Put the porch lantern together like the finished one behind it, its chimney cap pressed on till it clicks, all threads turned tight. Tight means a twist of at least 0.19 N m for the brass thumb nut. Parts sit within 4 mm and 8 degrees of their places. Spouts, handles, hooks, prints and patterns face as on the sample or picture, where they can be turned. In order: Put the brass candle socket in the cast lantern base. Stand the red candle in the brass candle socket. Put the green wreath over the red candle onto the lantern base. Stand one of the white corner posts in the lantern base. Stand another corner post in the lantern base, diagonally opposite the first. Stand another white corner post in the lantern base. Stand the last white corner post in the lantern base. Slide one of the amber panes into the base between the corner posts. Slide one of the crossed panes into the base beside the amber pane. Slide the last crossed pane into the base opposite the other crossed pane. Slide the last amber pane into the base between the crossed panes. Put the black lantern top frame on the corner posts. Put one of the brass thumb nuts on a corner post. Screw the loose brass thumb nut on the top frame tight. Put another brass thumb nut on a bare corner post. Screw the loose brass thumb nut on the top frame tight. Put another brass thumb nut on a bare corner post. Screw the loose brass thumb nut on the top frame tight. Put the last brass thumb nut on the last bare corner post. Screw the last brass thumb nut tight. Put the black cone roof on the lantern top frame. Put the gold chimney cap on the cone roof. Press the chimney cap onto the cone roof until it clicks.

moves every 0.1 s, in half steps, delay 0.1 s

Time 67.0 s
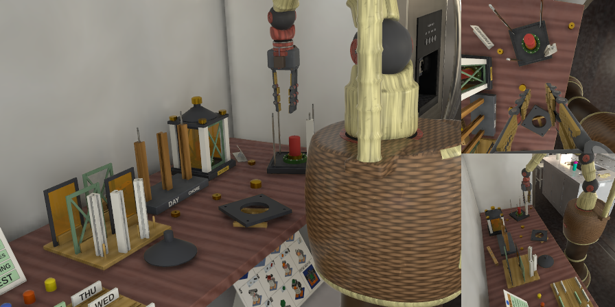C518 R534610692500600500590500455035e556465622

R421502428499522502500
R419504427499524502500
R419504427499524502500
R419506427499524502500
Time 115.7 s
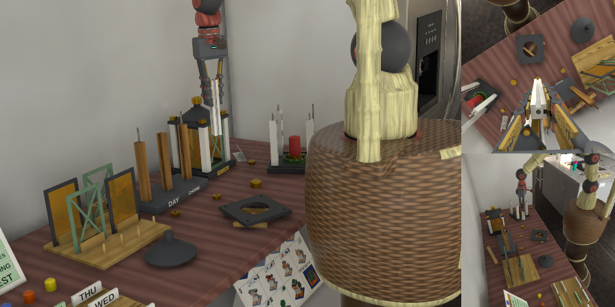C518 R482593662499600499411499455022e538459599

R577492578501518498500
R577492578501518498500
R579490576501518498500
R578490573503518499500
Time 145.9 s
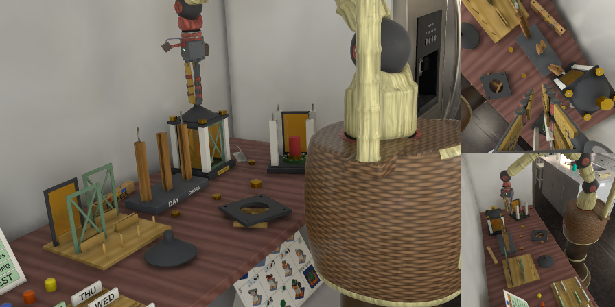C518 R464597685501600500463500593019e525474616

R412494434500482500500
R412496434499480502500
R415496434499480502500
R415498434499482502500
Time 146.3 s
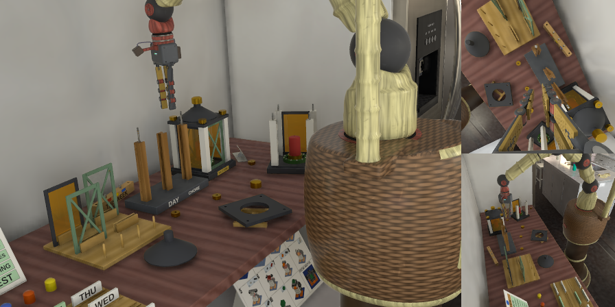C518 R444596670501600501450500587019e516476610

R412496434499482502500
R415498434499482502500
R416502435499480502500
R417512438499480502500
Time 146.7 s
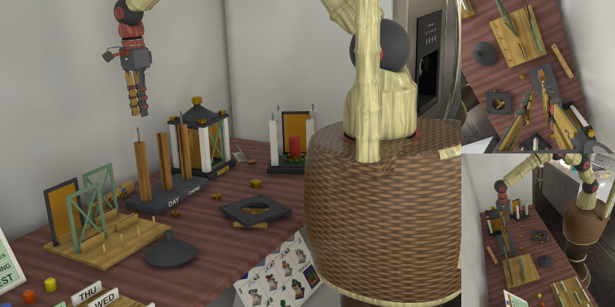C518 R425597656501600500438500579019e505481604

R420528440499480502500
R427550444499480502500
R435564450501480503500
R446572458501482503500
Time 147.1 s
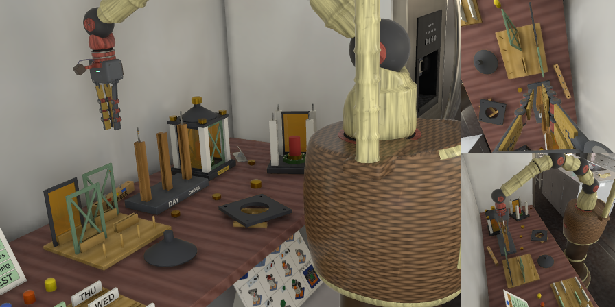C518 R407603642501600500427501568019e494491599

R456570465499484502500
R469556474499488502500
R480536484501492503500
R493514493
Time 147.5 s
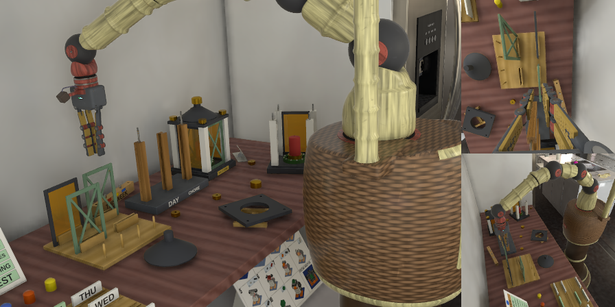C518 R396618634502600500419501559019e484504597

hold
hold
hold
hold
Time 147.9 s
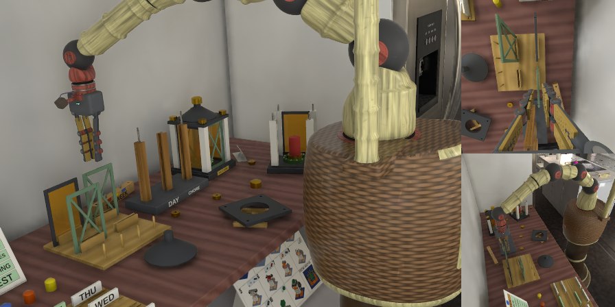C518 R395621633501600500418500558019e484505596

hold
R504496501
R505496503
hold
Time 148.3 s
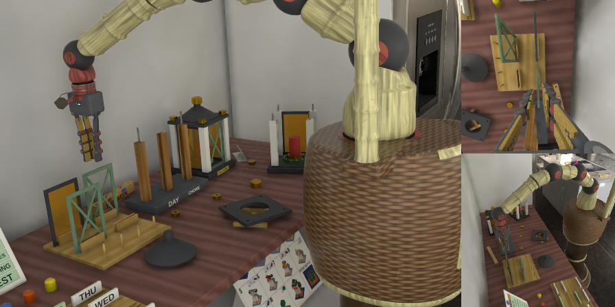C518 R394621633501600500418500558019e484506596

R506496502
hold
hold
hold
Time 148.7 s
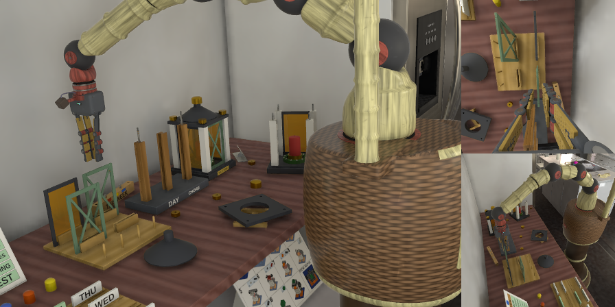C518 R395621634501600500418500558019e484506597

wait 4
R506494499
hold
hold
hold
R506514502
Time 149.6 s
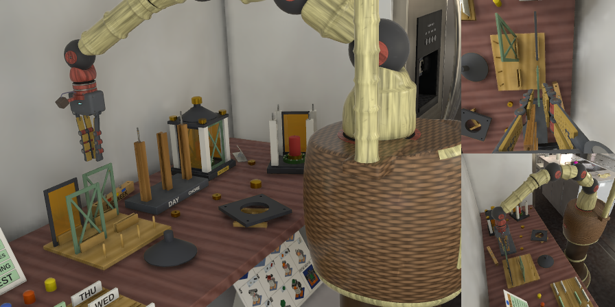C518 R395621634500600500418500558019e484505597

R507534505
R507556505
R503566502
R504572501
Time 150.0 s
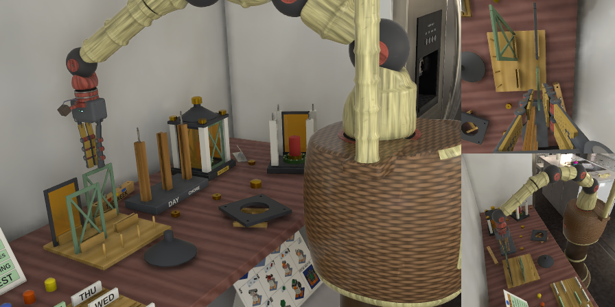C518 R395628634501600500418500558019e482510598

R504568498
R504554498
R503536499
R504516501
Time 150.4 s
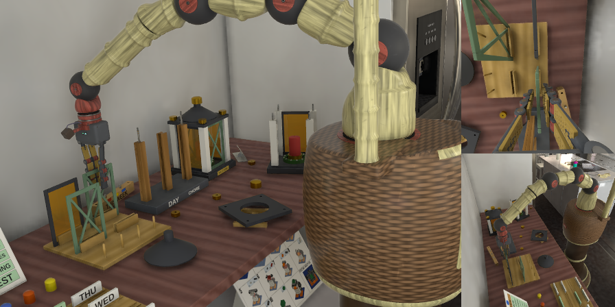C518 R395643634501600500418501558019e480519599

hold
R504496501
hold
R503496499500500500481
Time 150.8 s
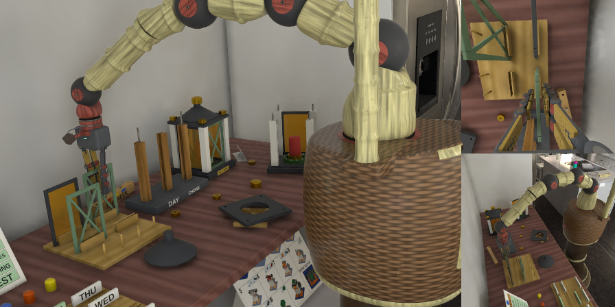C518 R395646634501600500418500558019e479521599

R503496499
hold
hold
hold
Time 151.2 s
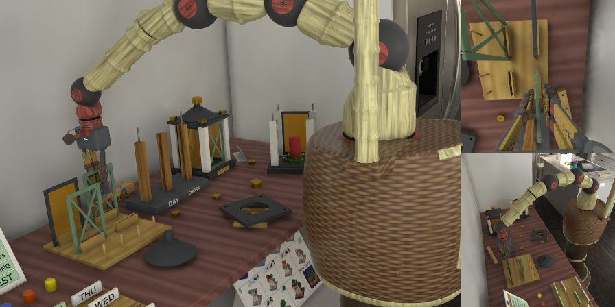C518 R395646634501600500418500558019e479521599

hold
hold
hold
hold
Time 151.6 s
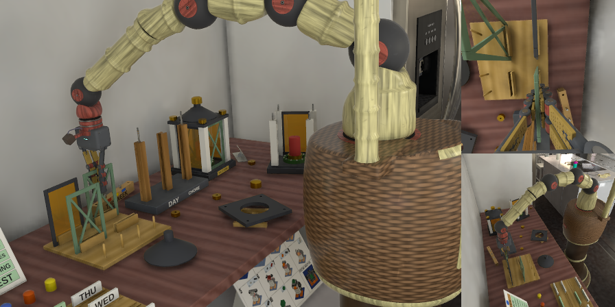C518 R395646634501600500418500558005e479521599

hold
R503492499
R503476499
R504454501
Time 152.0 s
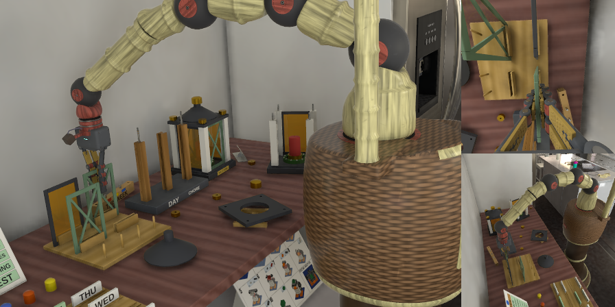C518 R395646634501600500418500558005e479521599

R504426501
R507406500
R512392504500498500500
R520388509
